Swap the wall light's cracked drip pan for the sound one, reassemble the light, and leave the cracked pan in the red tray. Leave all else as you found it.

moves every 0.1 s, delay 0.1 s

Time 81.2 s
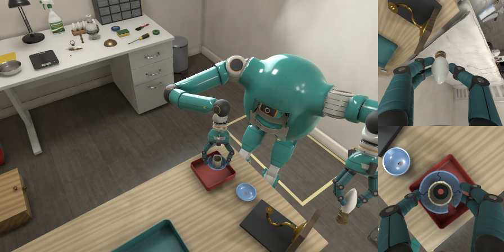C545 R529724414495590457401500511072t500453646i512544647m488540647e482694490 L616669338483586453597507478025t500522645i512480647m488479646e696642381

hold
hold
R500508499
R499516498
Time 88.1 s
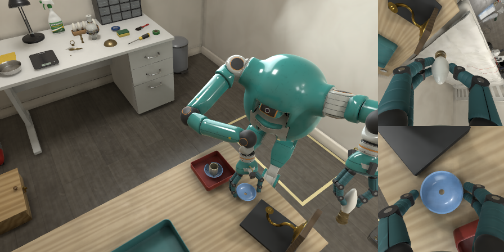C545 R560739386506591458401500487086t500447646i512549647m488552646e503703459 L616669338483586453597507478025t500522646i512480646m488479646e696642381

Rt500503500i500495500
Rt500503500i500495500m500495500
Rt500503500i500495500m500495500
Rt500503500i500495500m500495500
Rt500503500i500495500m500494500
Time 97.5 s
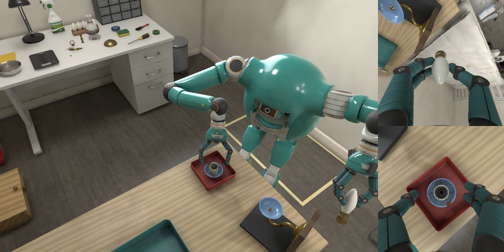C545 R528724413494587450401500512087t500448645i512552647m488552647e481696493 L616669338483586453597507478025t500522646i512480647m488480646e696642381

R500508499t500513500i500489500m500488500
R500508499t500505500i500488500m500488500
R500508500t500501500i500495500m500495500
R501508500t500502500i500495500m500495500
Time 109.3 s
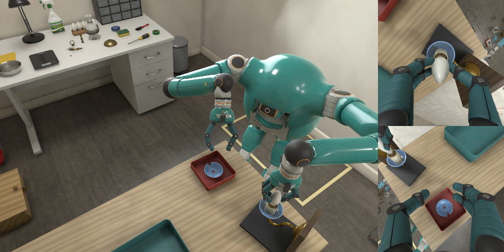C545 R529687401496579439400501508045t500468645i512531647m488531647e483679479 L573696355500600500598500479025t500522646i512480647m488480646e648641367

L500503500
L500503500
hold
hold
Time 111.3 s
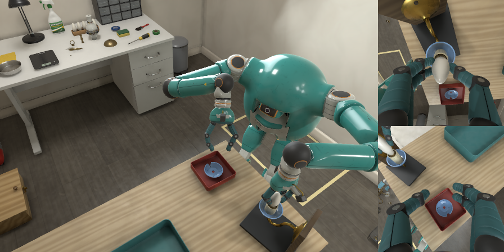C545 R529687401496579439400501508045t500468645i512531647m488531647e483678479 L573698355500600499402500481025t500522646i512480646m488480646e647649364

L502501501500551500500
L502501501500551499500
L502501501500551499500
L502501500500551499500e501501500
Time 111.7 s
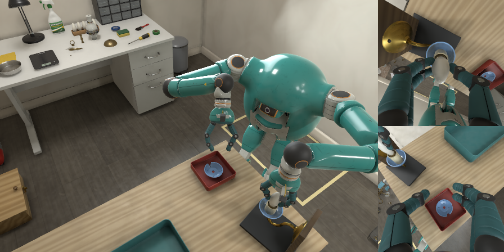C545 R529687401496579439400501508045t500468645i512531647m488531647e483678479 L573698355499600500417500556025t500522646i512480646m488480646e647651363

L502501500500551499500
L502501500500551499500
L502501500501551499500
L502501500501551499500
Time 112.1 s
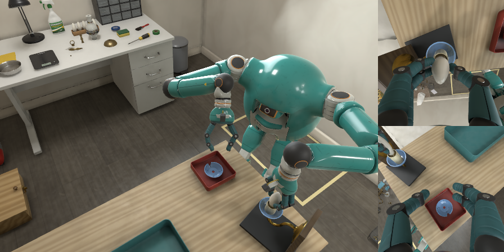C545 R529687401496579439400501508045t500468645i512531647m488531647e483679479 L573698355499600500480500598025t500522645i512480646m488480646e647652363

L501501500500551500500
L501501500500550500500e500503499
L501501500500551500500
L501501500500551500500
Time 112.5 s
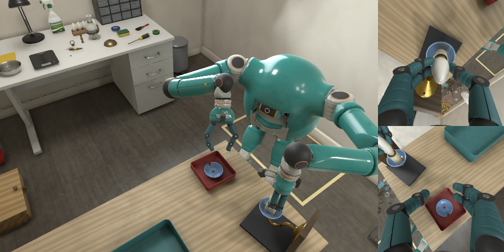C545 R529686401495579439400500508045t500468645i512531647m488531647e483678479 L573698355499600500555500584025t500522645i512480646m488479646e647654363

L501501500500551499500
Re499500500 L500501500500548499500e498501500
L500501500500530500500
hold
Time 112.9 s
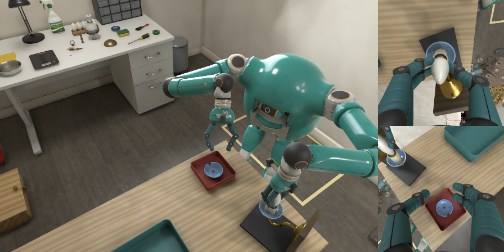C545 R529687401496579439400501508045t500468645i512531647m488531647e483678479 L574698355500600500596500527025t500522645i512480646m488479646e647655363

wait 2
L500501500t500492497i500507498m500506498
Lt500501500i500501500m500501500
Lt500502500i500499500m500499500
Lt500502500i500497500m500497500
Lt500503500i500496500m500496500
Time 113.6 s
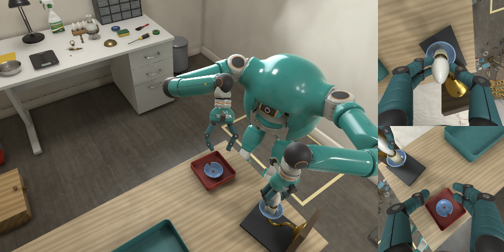C545 R529687401496579439400501508045t500468645i512531647m488531647e483678479 L574698355500600500597500524029t500524646i512478647m488477646e647655363

Lt500506500i500493500m500493500
hold
Lm500497501
hold
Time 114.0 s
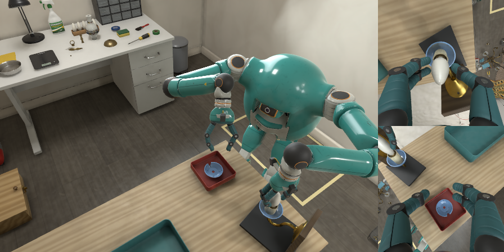C545 R529687401496579439400501508045t500468645i512531647m488531647e483678479 L574698355500600500597500524041t500530646i512471647m488471647e647655363

hold
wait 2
L500500500500489500500
L500500500500468500500
L500500500500454500500
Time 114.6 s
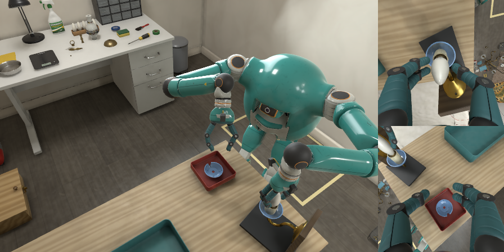C545 R529687401496579439400501508045t500468645i512531647m488531647e483678479 L574698355500600500589500546042t500530646i512471647m488471647e647655363

L500500500500451500500
L500500500500450500500e500495501
L500499500500449500500
L500499500499449500500
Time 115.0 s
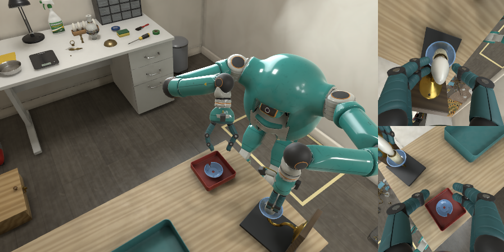C545 R529686401496579439400501508045t500468645i512531647m488531647e483678479 L574698355500600500533500594042t500530646i512471647m488471647e647653363

L500501500499450500500
L500500500500450501500e501495501
L500500500500450501500
L500499500500450500500
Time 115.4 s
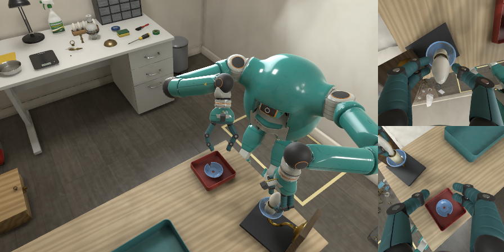C545 R529687401496579439400501508045t500468645i512531647m488531647e483678479 L574698355499600500458500591042t500530646i512471647m488471647e647652363

L500499500500449500500
L500500500499449500500e501493502
L500500500499449500500
L500500500500450500500
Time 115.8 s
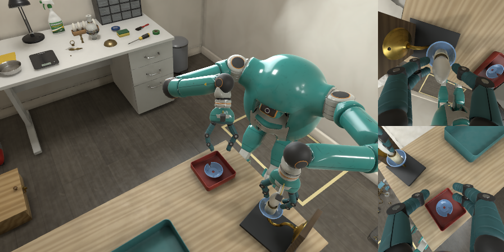C545 R529687401496579439400501508045t500468645i512531647m488531647e483679479 L574698355500600499407500536042t500530646i512471647m488471647e647650364

L500500500500450500500
L500500500500450500500
L500500500500450500500
L500500500500449500500e501493502
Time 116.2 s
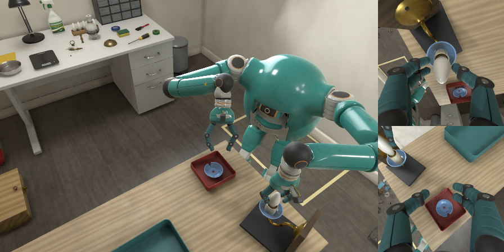C545 R529687401496579439400501508045t500468645i512531647m488531647e483678479 L574698355500600500408500461042t500530646i512471647m488471647e647649364

L500500500499449500500
L500499500499450500500
L500500500500450500500
L500500500500450501500
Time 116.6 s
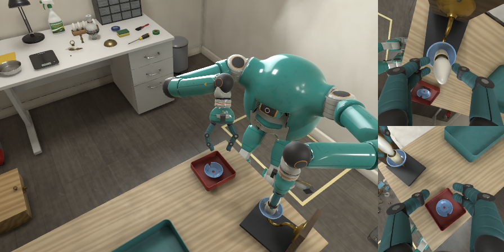C545 R529687401496579439400501508045t500468645i512531647m488531647e483678479 L574698355501600500461500408042t500530646i512471647m488471647e647646365

L500500500500450500500e501494502
L500500500500461500500
L500500500500481500500
hold
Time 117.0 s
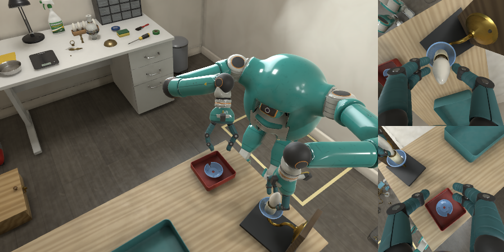C545 R529687401496579439400501508045t500468645i512531647m488531647e483678479 L574698355500600500515500401042t500530646i512471647m488471647e647645365

hold
hold
Lt500495500i500505500m500506500
hold
Lt500495500i500505500m500506500
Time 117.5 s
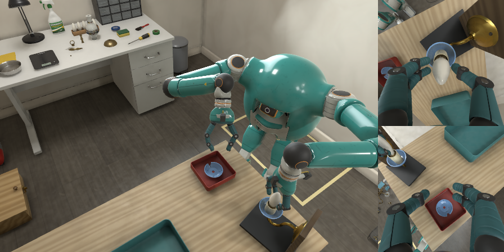C545 R529687401496579439400501508045t500468645i512531647m488531647e483678479 L574698355500600500515500401035t500527646i512474647m488475647e648645365

Lt500495500i500505500m500506500
Lt500499500i500505500m500506500
Li500505500m500501500
Li500505500
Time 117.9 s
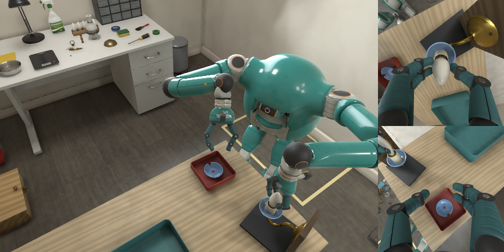C545 R529687401496579439400501508045t500468645i512531647m488531647e483678479 L574698355500600500515500401029t500526646i512480647m488478647e648645365

Li500505500
Lt500498499i500501499m500503499
Lt500492498i500505498m500508498
Lt500486495i500509496m500512496
Lt500482494i500512496m500514495
L500500500500512500500
L500499500500532500500
L499499500500546500500
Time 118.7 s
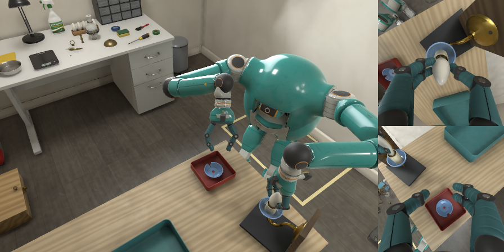C545 R529687401496579439400501508045t500468645i512531647m488531647e483678479 L574698355500600500501500400025t500523645i512482646m488480647e647645365

L499500500500550500500
L500499501500550500500e500503499
L500499501500550500500
L500500501500551500500
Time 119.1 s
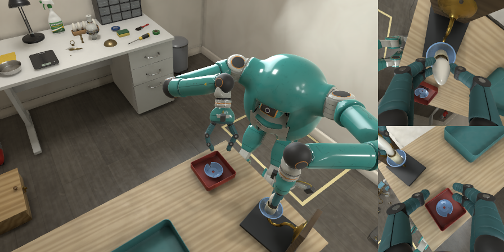C545 R529687401496579439400501508045t500468645i512531647m488531647e483678479 L574698355500600500433500426025t500524645i512482646m488480646e647647364

L500500501500551500500
L500499502501551500500e500503499
L500500502501551499500
L500500502500550499500
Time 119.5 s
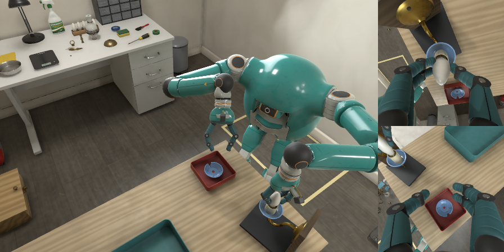C545 R529687401496579439400501508045t500468645i512531647m488531647e483678479 L573698355500600500400500495025t500524645i512482646m488480646e647649364

L501500502500550500500
L501500502501551500500e502501500
L501500502501551499500
L502500502500551499500
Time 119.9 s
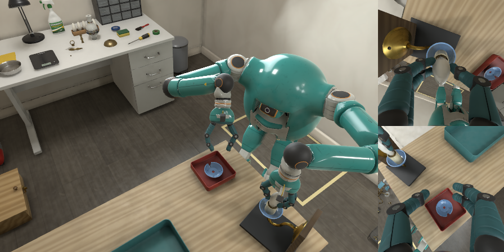C545 R529687401496579439400501508045t500468645i512531647m488531647e483679479 L573698355499600500424500565025t500523645i512482646m488480646e647651364

L502500502500550500500
L502500502501550499500
L502500502501551499500
L502500501500551499500
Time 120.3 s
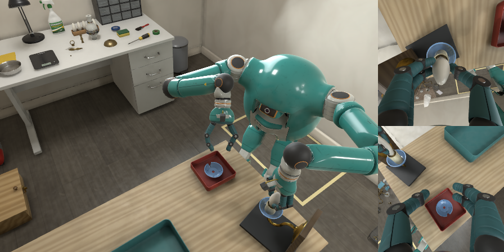C545 R529687401496579439400501508045t500468645i512531647m488531647e483678479 L573698355499600500491500600025t500523645i512482646m488480646e647653363

L503500501500550499500e501500500
L503500501501550499500
L502500500501550500500
L502500500500550500500t500485495i500513496
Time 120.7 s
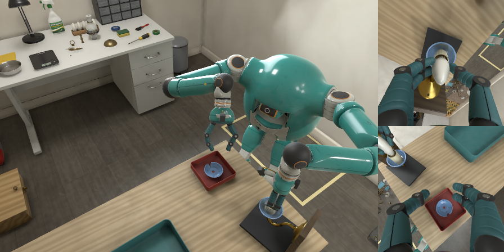C545 R529687401496579439400501508045t500468645i512531647m488531647e483678479 L573698355499600501563500578025t500523645i512481646m488479647e647654363

L502500500500551499500
L502500499500539499500
L502500499500518499500
hold
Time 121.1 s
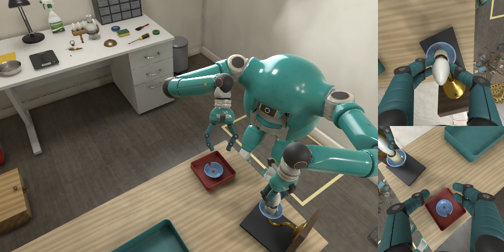C545 R529687401496579439400501508045t500468645i512531647m488531647e483678479 L573698355500600500597500525025t500523645i512481646m488479647e646656362

L501500499500500500500
hold
hold
Lt500492498i500507498m500507498
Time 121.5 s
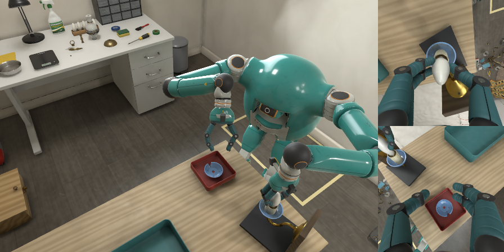C545 R529687401496579439400501508045t500468645i512531647m488531647e483678479 L573698355499600500597500524028t500524646i512481647m488478647e646656362

Lt500501500i500501500m500501500
Lt500501500i500499500m500499500
Lt500503500i500497500m500497500
Lt500503500i500496500m500496500
Lt500506500i500491500m500493500
Lt500504500i500491500m500495500
Li500495500
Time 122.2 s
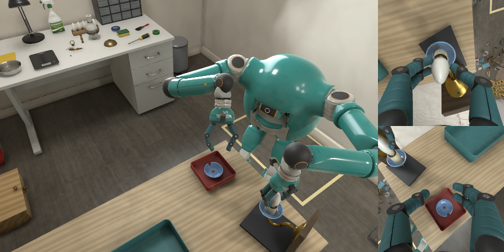C545 R529687401496579439400501508045t500468645i512531647m488531647e483678479 L574698355500600500597500524038t500529646i512474647m488473647e646656362

hold
hold
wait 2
L500500500500489500500
L500500500500468500500e500496501
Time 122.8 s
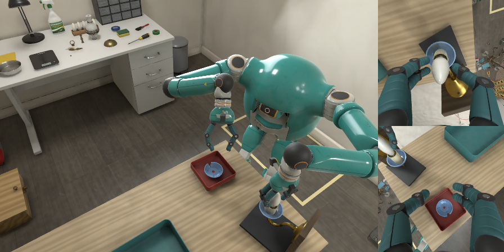C545 R529687401496579439400501508045t500468645i512531647m488531647e483678479 L573698355500600500595500531042t500530646i512471647m488471647e646656362

L500500500500454500500
L501500500500450500500
L500500500500450500500
L500499500499450500500e500495501
